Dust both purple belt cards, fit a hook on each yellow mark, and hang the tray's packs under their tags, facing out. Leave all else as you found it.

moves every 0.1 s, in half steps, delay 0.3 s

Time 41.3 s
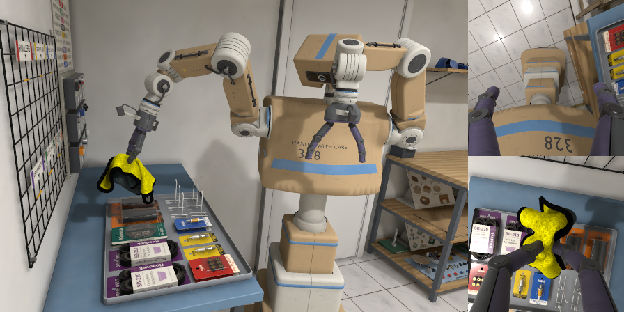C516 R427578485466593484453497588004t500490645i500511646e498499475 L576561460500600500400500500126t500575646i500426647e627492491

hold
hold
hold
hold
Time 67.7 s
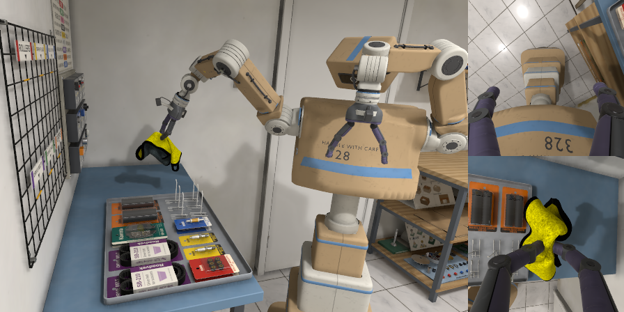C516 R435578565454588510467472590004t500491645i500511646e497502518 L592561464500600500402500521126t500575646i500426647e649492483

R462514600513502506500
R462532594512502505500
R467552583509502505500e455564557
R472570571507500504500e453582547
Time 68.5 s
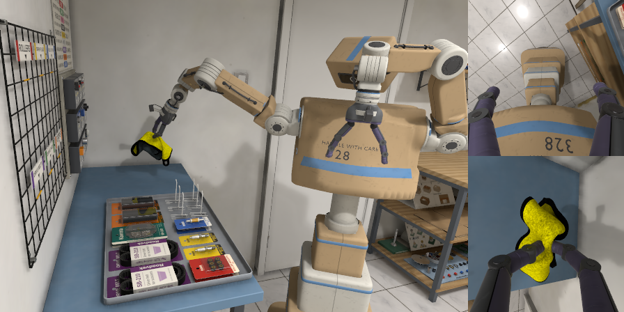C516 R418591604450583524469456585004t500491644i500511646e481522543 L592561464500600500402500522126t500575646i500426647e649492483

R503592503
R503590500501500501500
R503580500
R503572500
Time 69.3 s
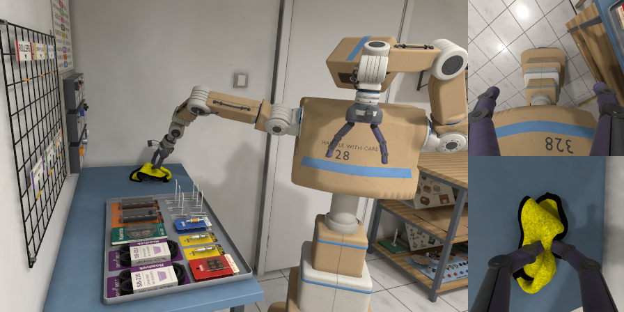C516 R416628609450583526470455584004t500491644i500511646e476540550 L592561464500600500402500522126t500575646i500426647e649492483

R503506503
hold
hold
R503496500
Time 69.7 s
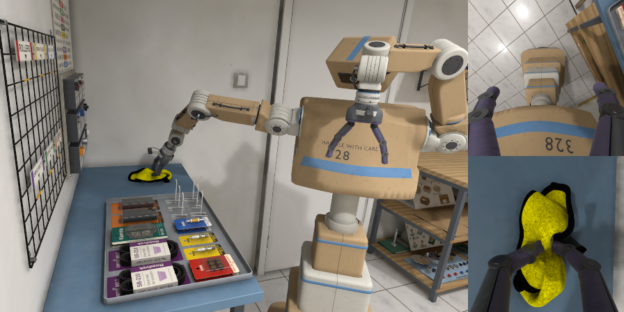C516 R416635608450583526470455584004t500491644i500511646e476544552 L592561464500600500402500522126t500575646i500426647e649492483

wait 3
Rt500519489i500468480
Rt500503497i500488492
Rt500483501i500512499
Rt500476502i500521501
Rt500476502i500523502
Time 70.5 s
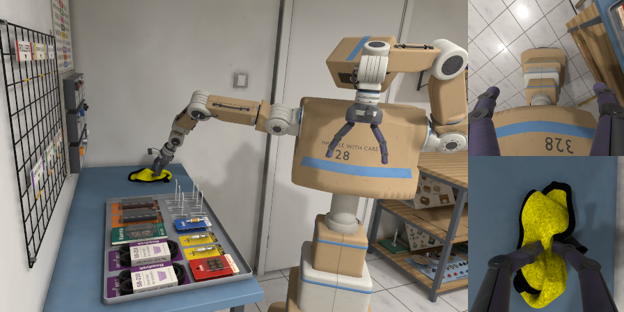C516 R416635608450583526470455584005t500490644i500512646e476544552 L592561464500600500402500522126t500575646i500426647e649492483

Rt500488501i500515501
Rt500498500i500505500
hold
Ri500499500
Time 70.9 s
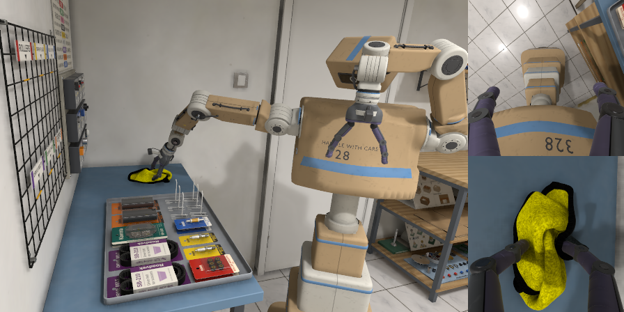C516 R416635608450583526470455584049t500466646i500531647e476544552 L592561464500600500402500522126t500575646i500426647e649492483

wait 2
R504496501
R506490500
R510484498
R515476495
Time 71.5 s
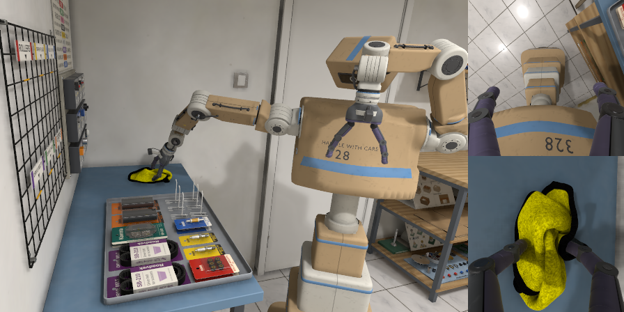C516 R416635608450583526470455584051t500466646i500534647e476544552 L592561464500600500402500521126t500575646i500426647e649492483

R521468492
R523460489
R526452489
R525440490e506460478
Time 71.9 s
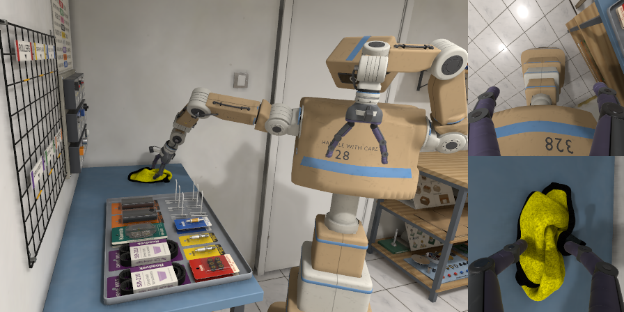C516 R419631607450582526470455584051t500466646i500534647e476540549 L592561464500600500402500521126t500575646i500426647e649492483

R521426492
R522420490497500497500
R527424484493502493500
R535440472485506487500
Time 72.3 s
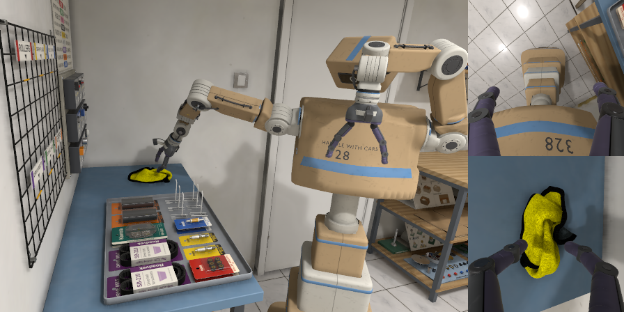C516 R423619604450582526470455584051t500466646i500533647e477531543 L592561464500600500402500521126t500575646i500426647e649492483

R547464459479510479500
R561486447474512472500
R571504435468514466500e511474499
R574512435468516464500e510480506
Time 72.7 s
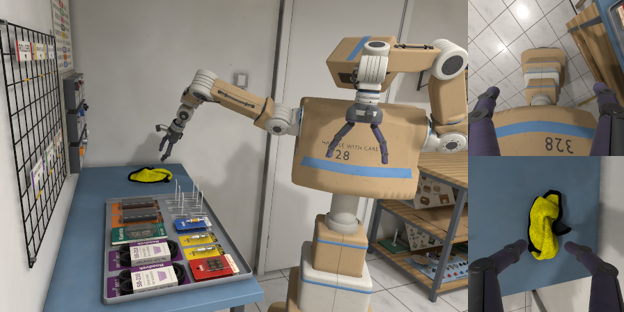C516 R429607600456587522470463588051t500466646i500533647e479525539 L592561464500600500402500522126t500575646i500426647e649492483

R567510439473514468500
R553506456480510474500
R535504470485508481500
R523502483489504488500
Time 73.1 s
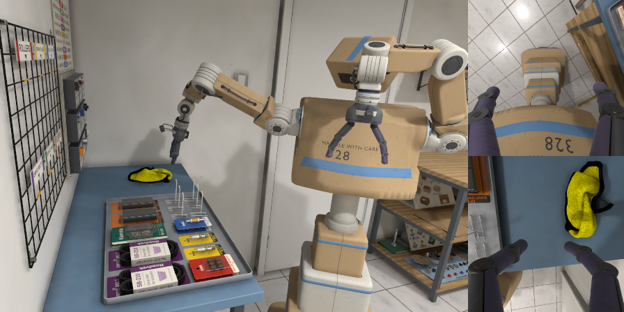C516 R446609584481598504475491596051t500466646i500533647e482518537 L592561464500600500402500522126t500575646i500426647e649492483

hold
hold
hold
hold
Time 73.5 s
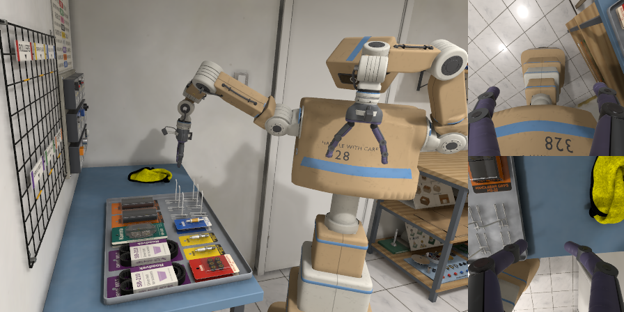C516 R451610580489599498478500598051t500466646i500533647e483518538 L592561464500600500402500522126t500575646i500426647e649492483

hold
R503498503
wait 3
B502502505
B507509519
R504496498 B513516534
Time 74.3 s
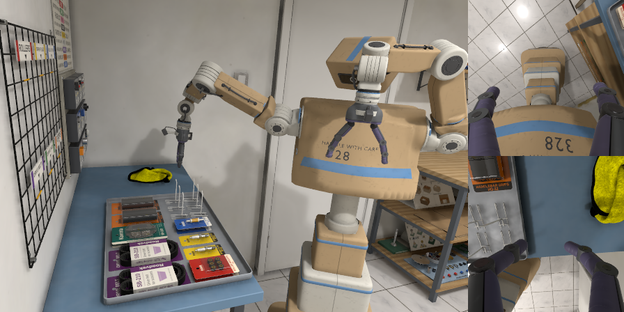C516 R451610580490599497478500598051t500466646i500533647e482518538 L592561464500600500402500521126t500575646i500426647e649492483

B516518540
B514516535
B508509520
hold
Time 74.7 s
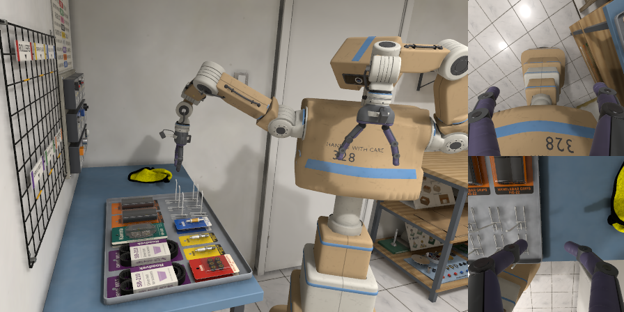C516 R452610559490599496470500595051t500466646i500533647e487517520 L603561456500600500401500513126t500575646i500426647e658492480

hold
hold
hold
hold
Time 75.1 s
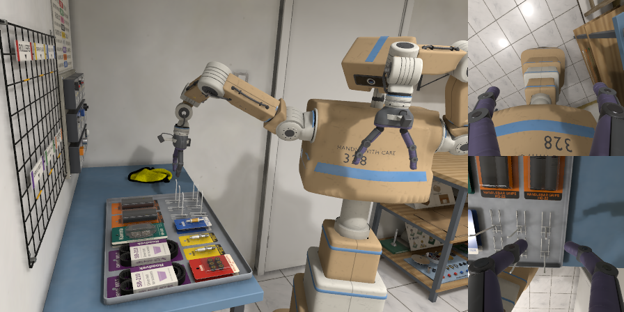C516 R452611552490599496466501594051t500466646i500533647e489518515 L606561454501600500400501510126t500575646i500426647e661492480

hold
hold
R502508504t500504500i500496500 L502498504
R503520503t500512500i500488500
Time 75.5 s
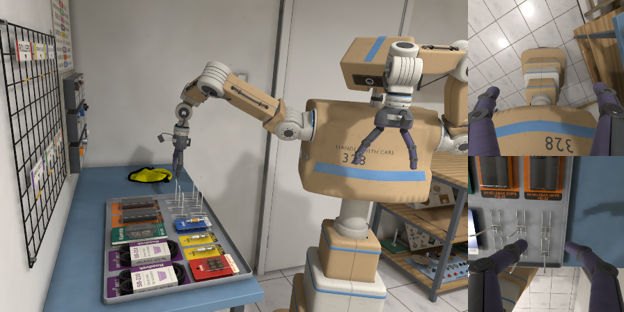C516 R453610551490599496466500594051t500466646i500533647e489518514 L607561453500600500400500510126t500575646i500426647e661492479

R506540502t500512500i500488500
R506556502t500511500i500488500
R503566503t500507498i500489497
R503570503t500503500i500495500
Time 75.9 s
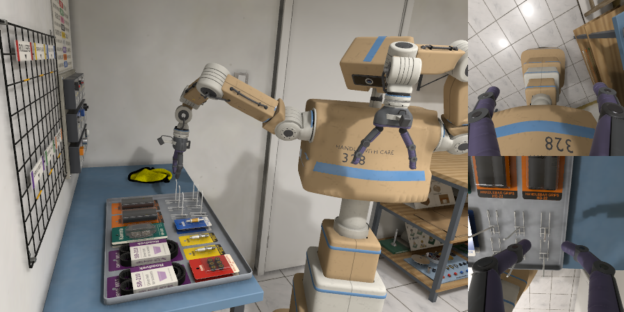C516 R452613551490599496466500594036t500474646i500527647e488519514 L607561453500600500400500510126t500575646i500426647e661492479

R503570503t500508497i500489496
R501560501t500499501i500501501
R503544500t500499501
R503530500
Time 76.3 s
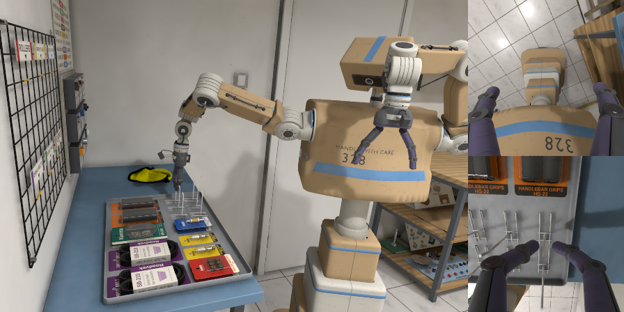C516 R453629552491599496466501594017t500483645i500516646e485527516 L607561453500600500400500510126t500575646i500426647e661492479

R503516503
R503508503
R501500501
hold
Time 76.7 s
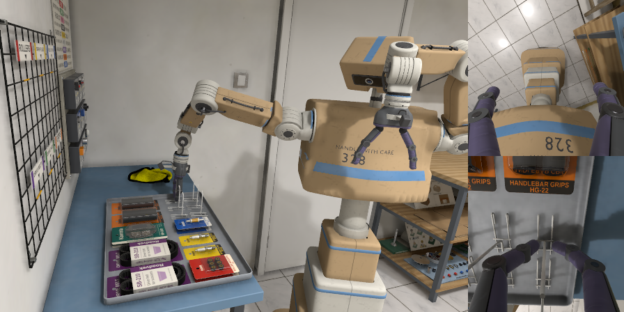C516 R453638552490599496466501594017t500483646i500516646e483533519 L607561453500600500400500510126t500575646i500426647e661492479

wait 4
R503496500
hold
R501496501
hold
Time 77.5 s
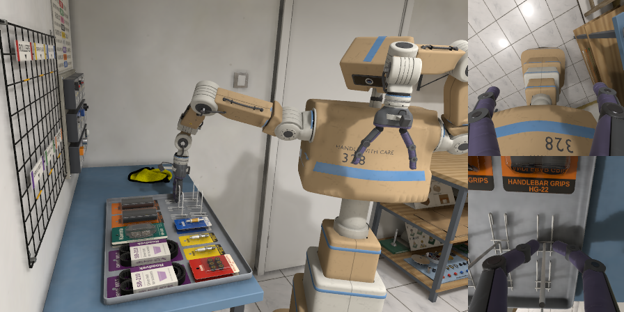C516 R453639551490599496466500594017t500483646i500517646e483533519 L607561453500600500400500510126t500575646i500426647e661492479

hold
R503496500t500505500i500495500
R504496498
Rt500505500i500495500
R504498501t500505500i500495500
Rt500505500i500495500
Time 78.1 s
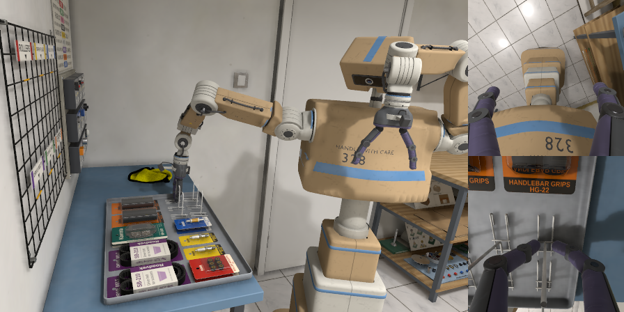C516 R453639551490599496466500594010t500487646i500514647e483533519 L607561453500600500400500510126t500575646i500426647e661492479

Rt500505500i500495500
Rt500502500i500495500
Rt500502498i500496498
Rt500503498
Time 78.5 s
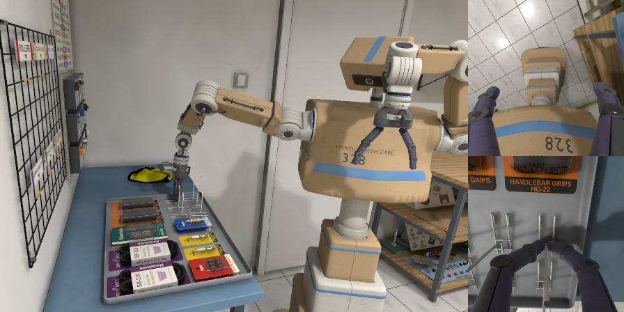C516 R453639551490599496466500594000t500492647i500509647e483533519 L607561453500600500400500510126t500575646i500426647e661492479

Rt500501500i500499500
Rt500499501i500502501
Rt500497501i500504501
Rt500495500i500506500
Rt500490499i500511499
Rt500490499i500510499
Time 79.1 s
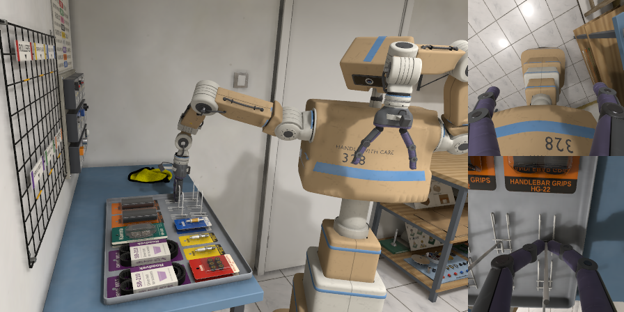C516 R453639551490599496466500594002t500491647i500509647e483533519 L607561453500600500400500510126t500575646i500426647e661492479

Rt500495500i500508500
Rt500500501i500501500
Rt500502500i500498500
Ri500497500
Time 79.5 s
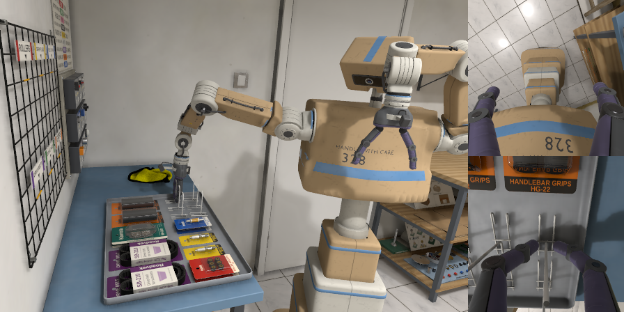C516 R453639551490599496466500594021t500481646i500519646e483533519 L607561453500600500400500510126t500575646i500426647e661492479

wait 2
R501496501t500505500i500496500
Ri500496500
R500496500t500505500i500495500
R501496501t500505500i500495500
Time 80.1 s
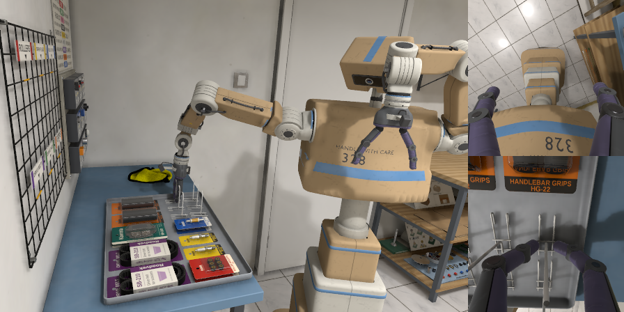C516 R453639551490599496466500594018t500483646i500517646e483533519 L607561453500600500400500510126t500575646i500426647e661492479

Rt500505500i500495500
Rt500505500i500495500
Rt500505500i500495500
Rt500501499i500499499
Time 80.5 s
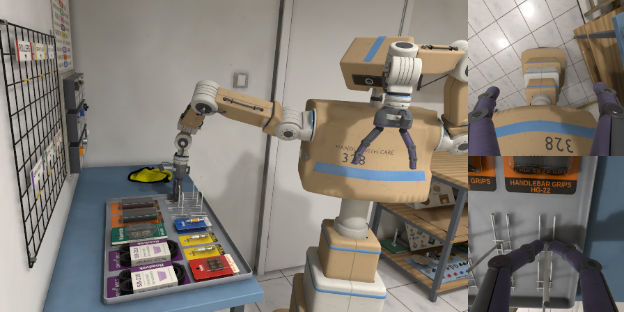C516 R453639551490599496466500594004t500491646i500511647e483533519 L607561453500600500400500510126t500575646i500426647e661492479

R501496501t500503498i500495497
R501492501
R501482501t500504499i500494498
R504464501i500495499
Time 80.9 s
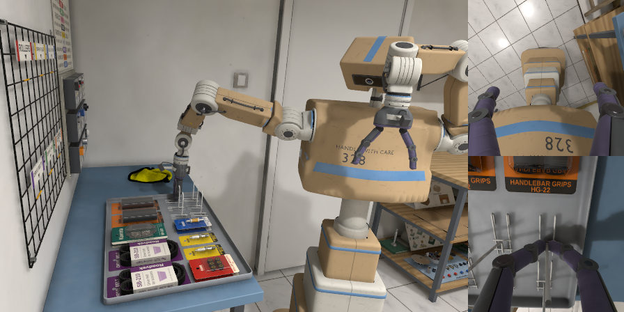C516 R453639551490599496466500594000t500492646i500509646e483533519 L607561453500600500400500510126t500575646i500426647e661492479

R503446503
R501428501e513462488
R503412500
R502404494
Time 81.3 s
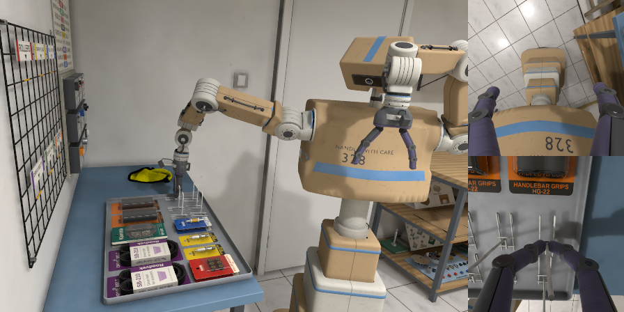C516 R453634551490599496466500594000t500493646i500509647e483531517 L607561453500600500400500510126t500575646i500426647e661492479

R501406487
R497412470499500501500
R491416452497500503500
R487422430498500506500
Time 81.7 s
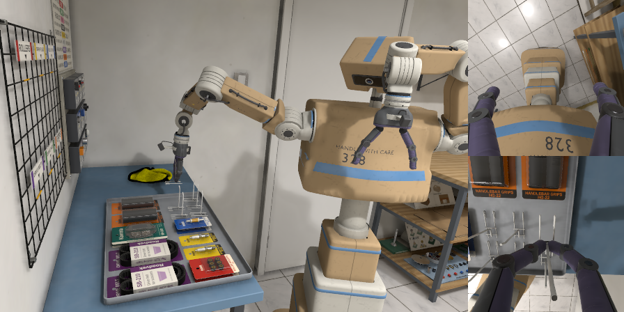C516 R453613549489599496466500594000t500493646i500509647e489519512 L607561453500600500400500510126t500575646i500426647e661492479

R485430417496500507500
R485432409496500510500
R485434409495500512500e548462457
R484432406492498515500
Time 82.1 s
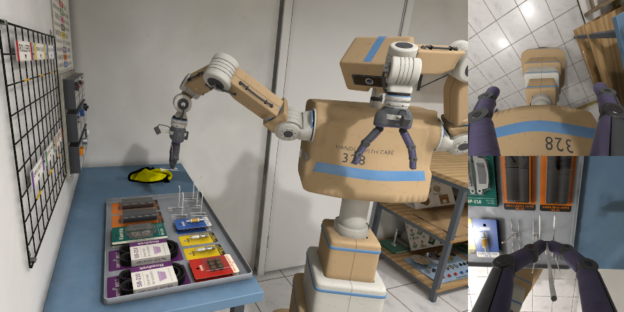C516 R449596535485599495466500594000t500493646i500509647e497509502 L607561453500600500400500510126t500575646i500426647e661492479

R485432409492498515500
R485434409493500517500
R484434406493500520500
R486434407491500522500
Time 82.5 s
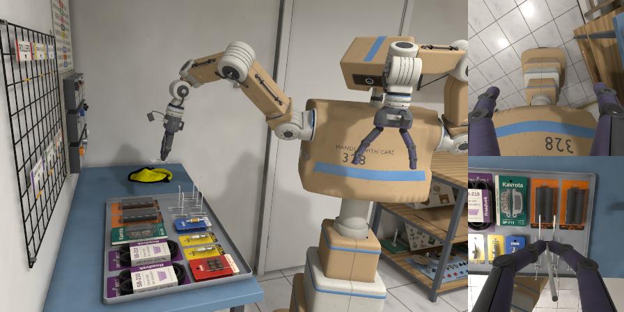C516 R445583515475597491466500594000t500493646i500509647e508502493 L607561453500600500400500510126t500575646i500426647e661492479

R484432406490500523500
R486434410490500523500
R484432406489500528500e551492473
R486434407489500528500
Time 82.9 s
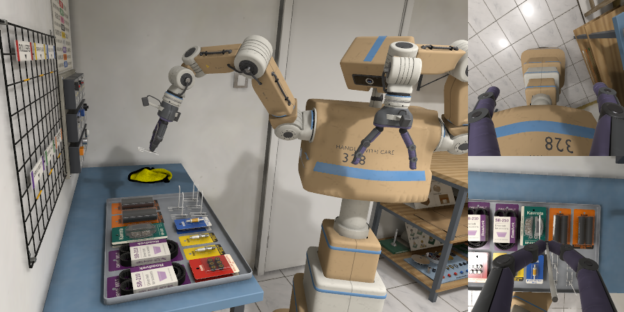C516 R441569494461591486466500594000t500493646i500509647e519498485 L607561453500600500400500510126t500575646i500426647e661492479

R486432407489498530500
R486434407488498532500
R486434407486500533500
R486434407487500536500
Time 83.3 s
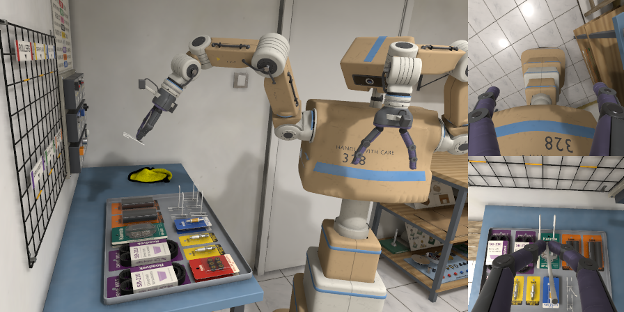C516 R437555473444580480466499594000t500493646i500509647e530498478 L607561453500600500400500510126t500575646i500426647e661492479

R486436410485500538500
R486434407485500541500
R486436407485500541500e532538461
R483438410485500541500e523540465
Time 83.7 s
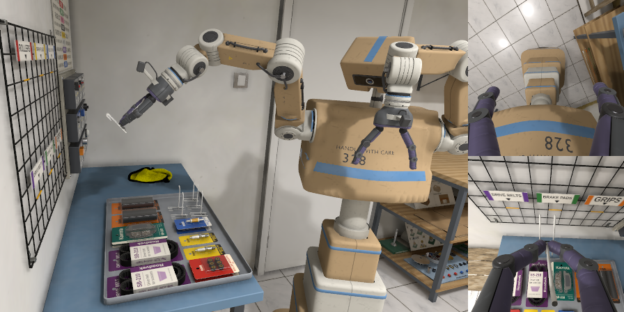C516 R433543455428564474466500594000t500493646i500509647e537500472 L607561453500600500400500510126t500575646i500426647e661492479

R479440412484500542500
R469450424487498536500
R459462434489498528500
R446476452493500517500
